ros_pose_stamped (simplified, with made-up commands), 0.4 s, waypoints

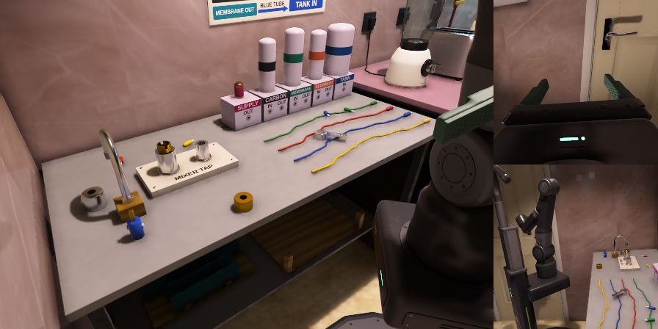R 181 278 380, 81 51 -29, -56 82 -13, 110. Camera 304 457 485, 23 -81 -54, -97 -26 -3
pose: {position: {x: 0.1812, y: 0.2776, z: 0.3797}, orientation: {x: -0.277, y: 0.754, z: 0.125, w: 0.582}}
gripper: {position: 0.1100}

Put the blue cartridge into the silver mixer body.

pose: {position: {x: 0.1943, y: 0.2705, z: 0.3739}, orientation: {x: -0.277, y: 0.754, z: 0.125, w: 0.582}}
gripper: {position: 0.0700}
